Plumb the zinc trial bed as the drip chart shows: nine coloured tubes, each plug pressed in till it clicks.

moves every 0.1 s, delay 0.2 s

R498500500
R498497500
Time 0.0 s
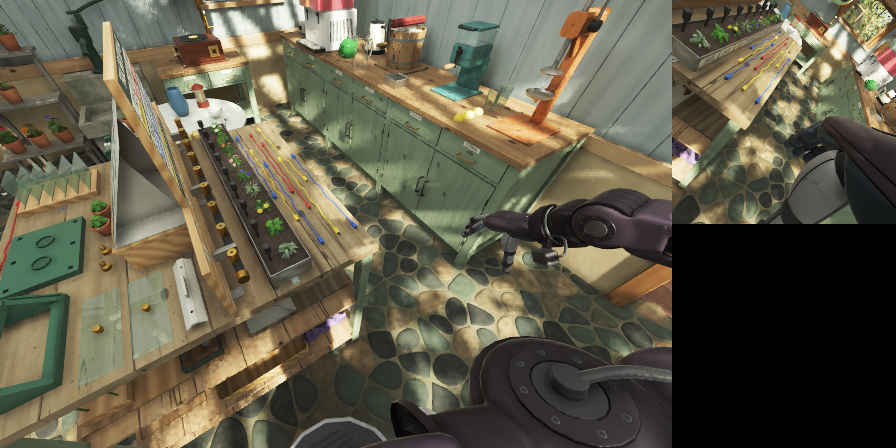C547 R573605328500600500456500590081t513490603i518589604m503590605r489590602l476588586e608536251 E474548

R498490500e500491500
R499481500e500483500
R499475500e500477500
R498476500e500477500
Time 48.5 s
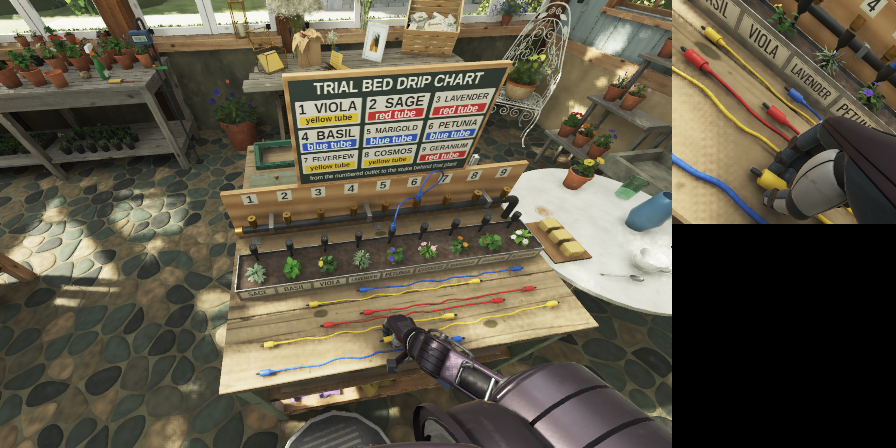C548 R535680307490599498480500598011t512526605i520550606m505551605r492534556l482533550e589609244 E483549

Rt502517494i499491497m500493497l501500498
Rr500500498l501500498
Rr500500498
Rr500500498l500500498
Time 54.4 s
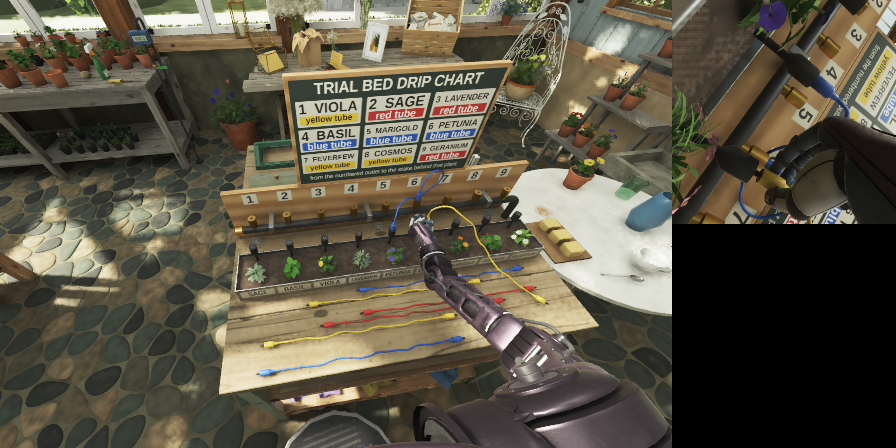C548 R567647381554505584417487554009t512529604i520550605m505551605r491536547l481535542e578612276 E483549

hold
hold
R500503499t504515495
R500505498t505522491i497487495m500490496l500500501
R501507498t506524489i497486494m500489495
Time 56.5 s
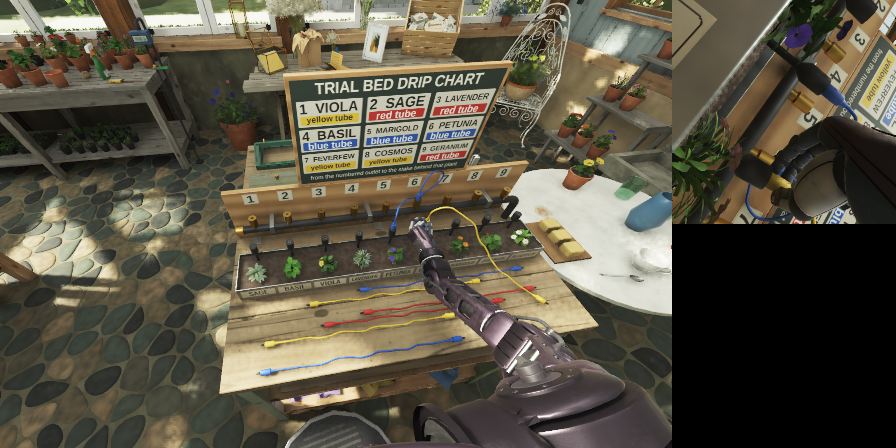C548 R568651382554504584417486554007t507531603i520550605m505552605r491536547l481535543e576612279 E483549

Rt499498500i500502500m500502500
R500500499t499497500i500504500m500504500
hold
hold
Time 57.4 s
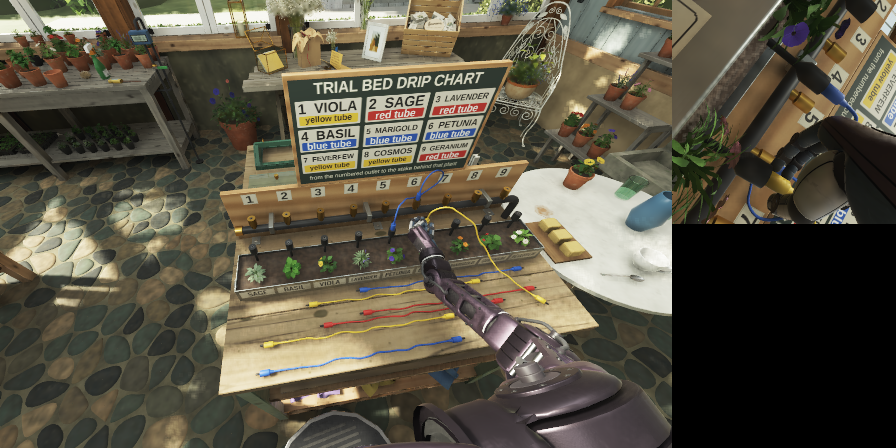C548 R568651381554505584417487554017t508525604i520554605m505555606r491536549l481534545e577612277 E483549

R489488466500503503500t501499500
R492484458499506506500
R497482453499509509500t501500500r500500501l500500501
R500484454498511513500
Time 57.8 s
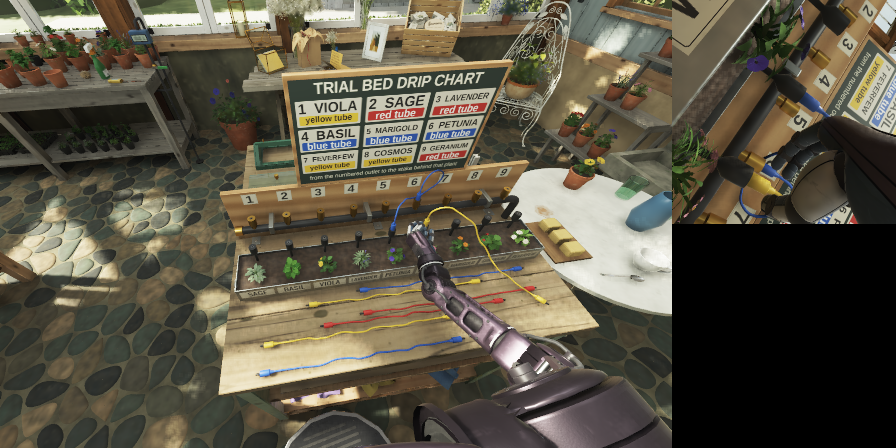C548 R564648372555507583418486556023t512522604i520557605m505557606r491534554l482533549e580614268 E483549

R502488460498513514500
R502492467497513515500
R503496472497514515500
R502499476498514515500
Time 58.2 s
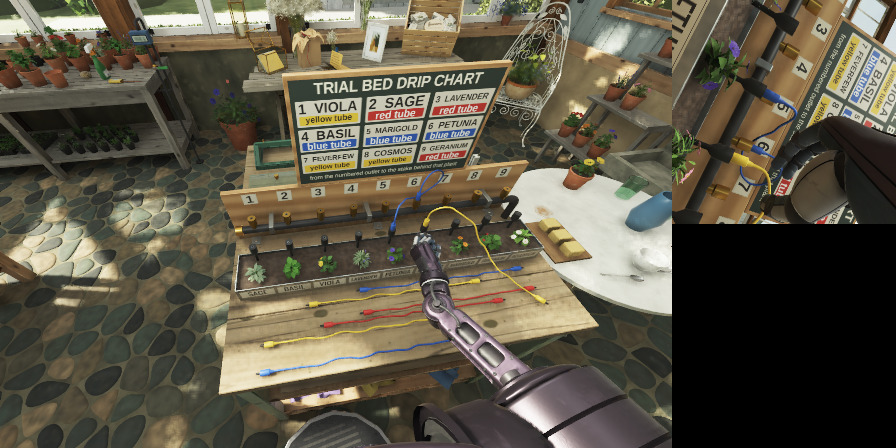C548 R565643355564519574430475567023t513522605i520557605m505557606r491534555l482533550e582616251 E483549

R502501479498513514500
R501501483498512513500
R501502487498510511500
R501501491498508509500
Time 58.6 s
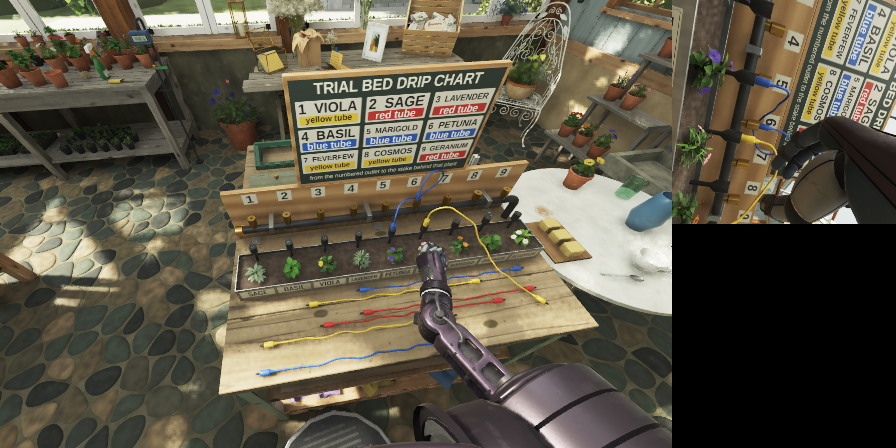C548 R566642344571536561449465579023t513522605i520557605m505557606r491534555l482533550e578618242 E483549

R500501494499506506500
R499501496499504503500
hold
R499500500500500500500
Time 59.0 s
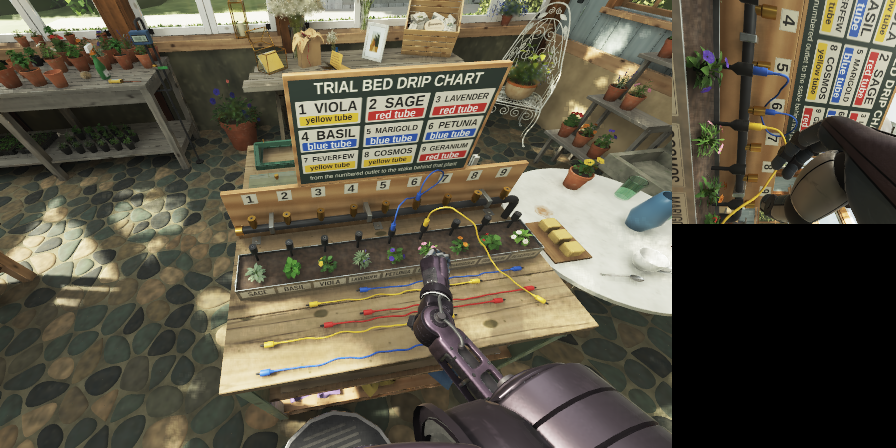C548 R567643340572546552463462585023t513522605i520557605m505557606r491534555l482533550e575620238 E483549

hold
hold
hold
hold
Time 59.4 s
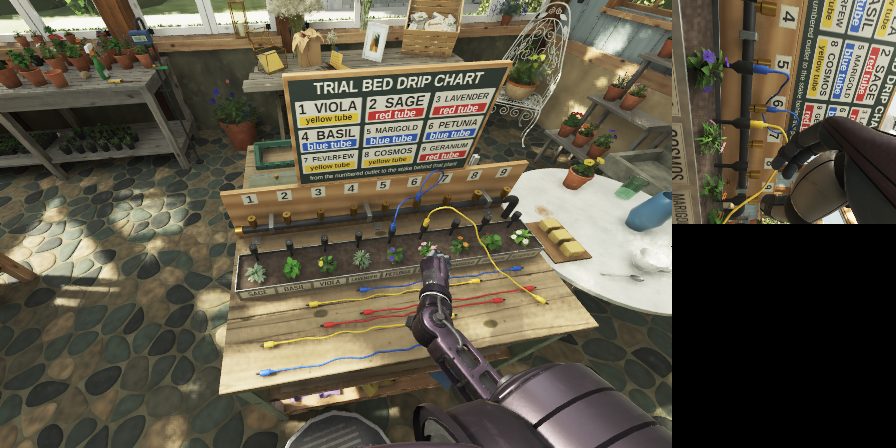C548 R567643339572548551465462586023t513522605i520557605m505557606r491534555l482533550e575620238 E483549

hold
hold
R499500501
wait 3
B498498503
B492491513
B484480528
B476469543
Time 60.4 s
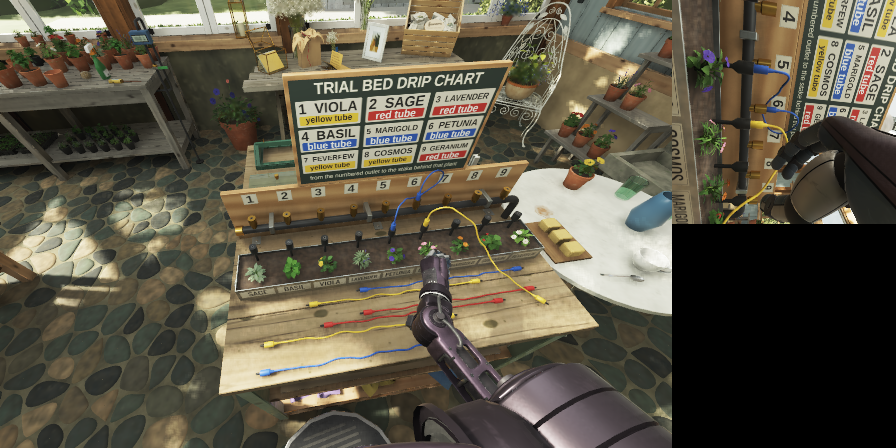C548 R567643340572548551465462586023t513522605i520557605m505557606r491534555l482533550e575620238 E483549

B470460554
B465454563
B462450569
B461448571
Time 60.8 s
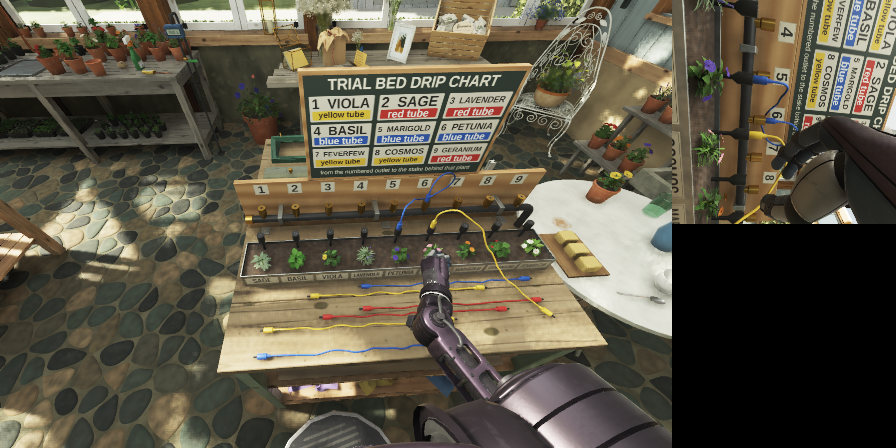C548 R568643340572547551465462586023t513522605i520557605m505557606r491534555l482533550e576620238 E483549

B462450568
B465454563
B470460555
B476468543
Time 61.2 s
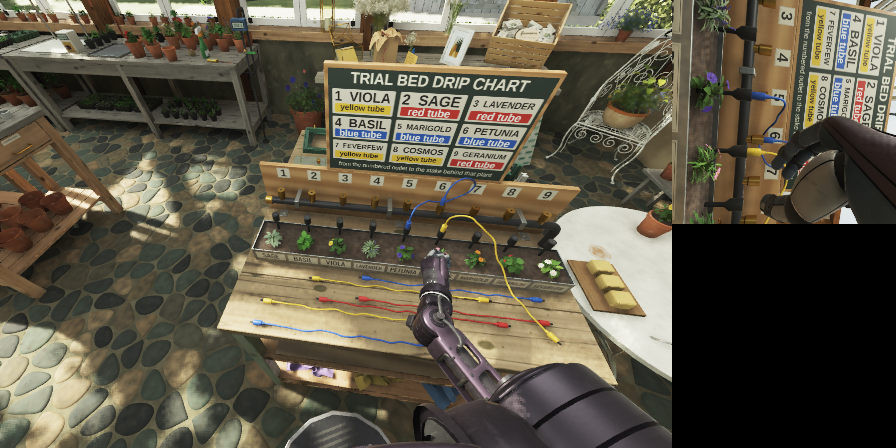C548 R567643340572548551465462586023t513522605i520557605m505557606r491534555l482533550e575620239 E483549

B484479529
B492491514
hold
hold
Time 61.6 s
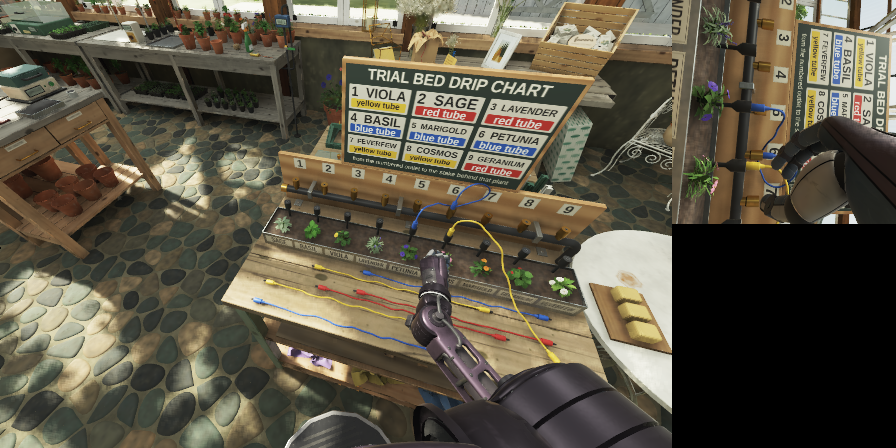C548 R566643340572548551465462586023t513522605i520557605m505557606r491534555l482533550e574620239 E483549

hold
hold
hold
hold
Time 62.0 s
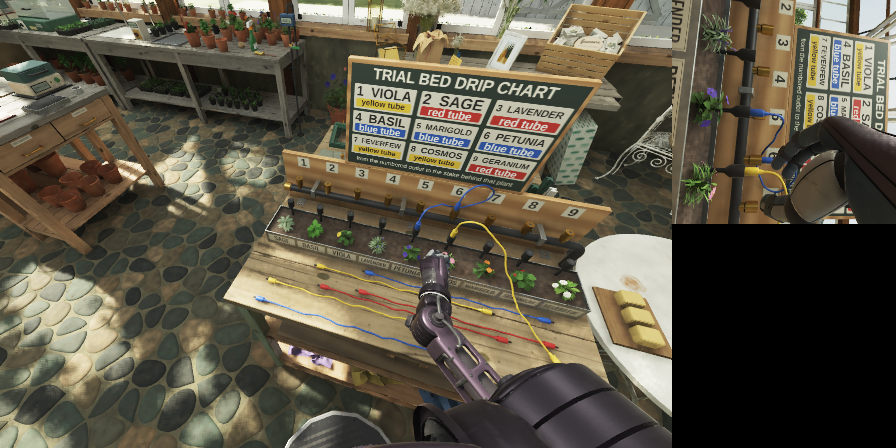C548 R567643340572547551465462586023t513522605i520557605m505557606r491534555l482533550e575620238 E483549

hold
hold
hold
hold
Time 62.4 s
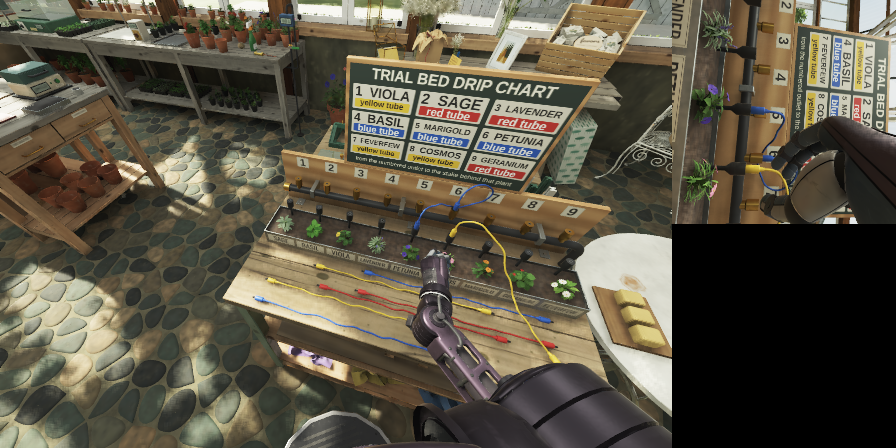C548 R567643340572548551465462586023t513522605i520557605m505557606r491534555l482533550e574620238 E483549

R501500499500502501500
R502500498500504501500
R504499497500506502500
R507499496500509503500
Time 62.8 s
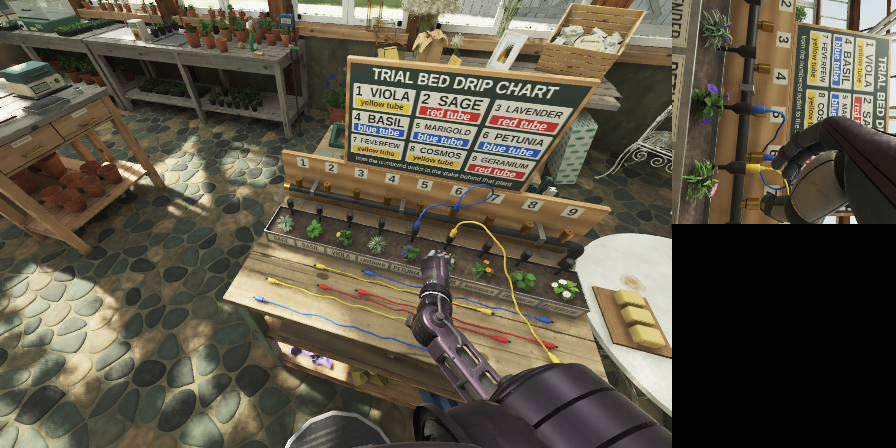C548 R568644339572548549467462586023t513522605i520557605m505557606r491534555l482533550e574620238 E483549

R511500494501513506500
R515500491501516507500
R517500490501518508500
R518500489501519508500
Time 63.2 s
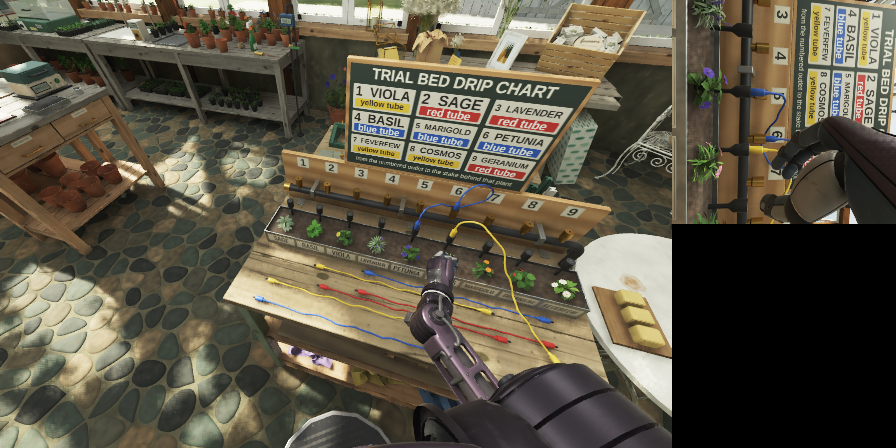C548 R571644337576552539482459590023t513522605i520557605m505557606r491534555l482533550e571622238 E483549

R518501489502519508500
R519501489502519508500
R520501489502518509500
R521501488502518509500
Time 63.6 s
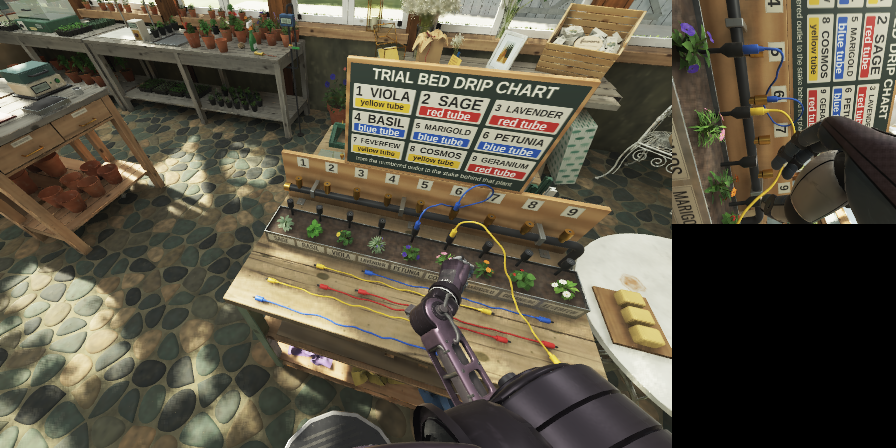C548 R579644332577561521509457590023t513522605i520557605m505557606r491534555l482533550e565625237 E483549

R522501487503518509500
R523501487503518509500e482506503
R524502486503518510500e483505504
R524502485504518510500
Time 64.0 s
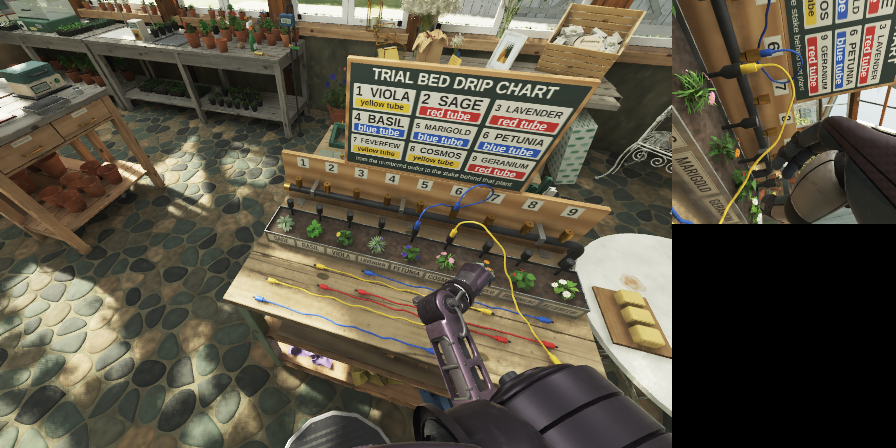C548 R588645327571570505536457583023t513522605i520557605m505557606r491534555l482533550e560627238 E483549

R525502484504517510500
R528503484504516511500
R530504483504516512500
R531504482505516512500
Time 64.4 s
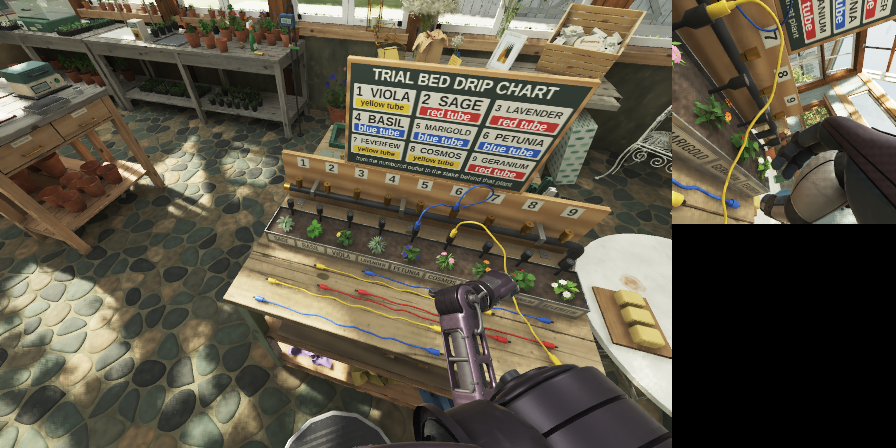C548 R598647320560579493561460569023t513522605i520557605m505557606r491534555l482533550e555628239 E483549

R532505480505515513500
R534506479505513514500
R537508477505512515500
R539510475504511515500
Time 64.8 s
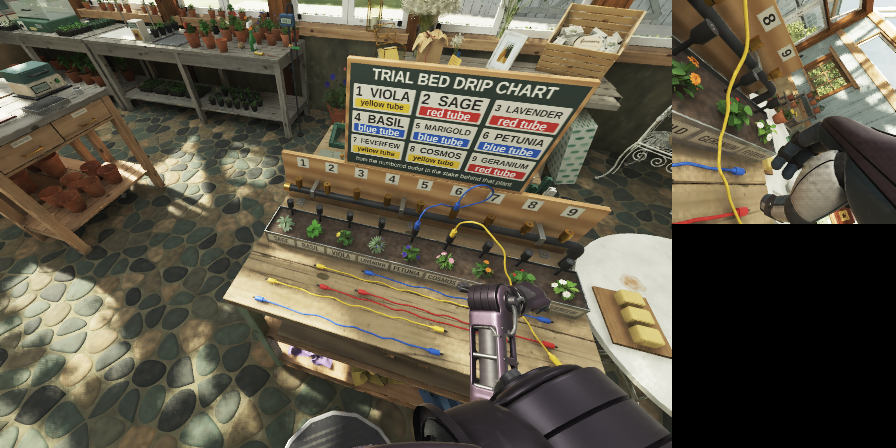C548 R611649313543590487580469552023t513522605i520557605m505557606r491534555l482533550e556628241 E483549

R541513474504510516500e514496502
R541516475504507516500e516495503
R536521478503505515500
R530524481501502512500
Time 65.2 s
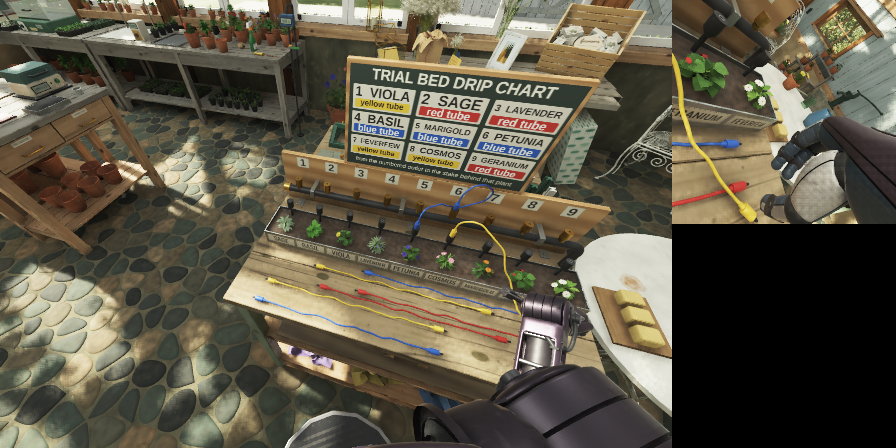C548 R626654303520597488592486538023t513522605i520557605m505557606r491534555l482533550e562626241 E483549

R519523488501501508500
R510519493500500504500
R502511498500500501500
hold
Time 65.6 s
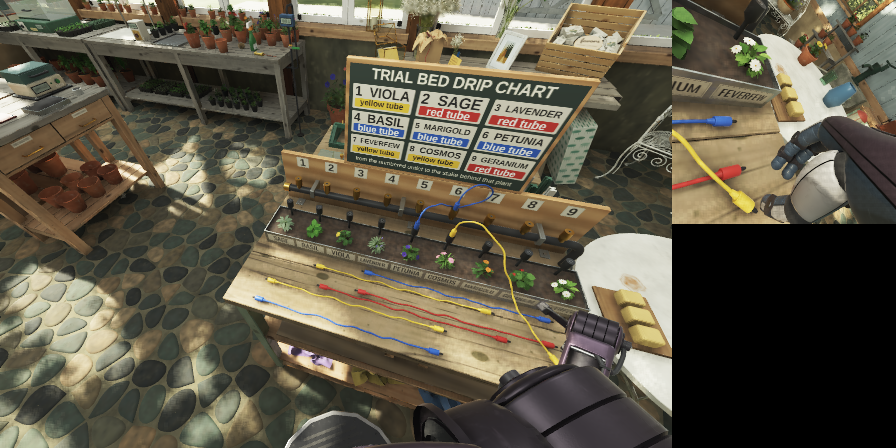C548 R636664296504599490594499534023t513522605i520557605m505557606r491534555l482533550e568624241 E483549

hold
hold
R498508501500497500500t500501500i500499500m500499500
R496517501500495500500t500506499i500497500m500496499
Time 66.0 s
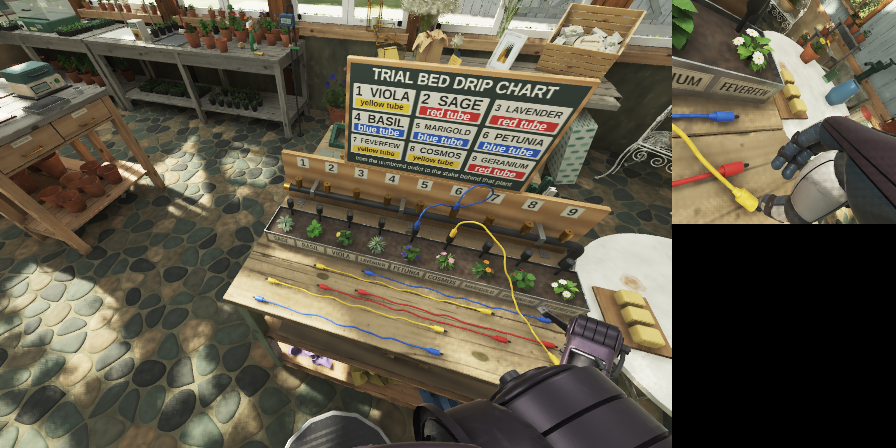C548 R637665296504599490594500535023t513522605i520557605m505557606r491534555l482533550e568623241 E483549

R496523500500494500500t500501500i500499500m500499500
R497524499500496500500t500506499i499497499m500497499r500500499l501500499
R499522499t500499500i500499500m501500500r501500500l501500500
R499517499500499500500
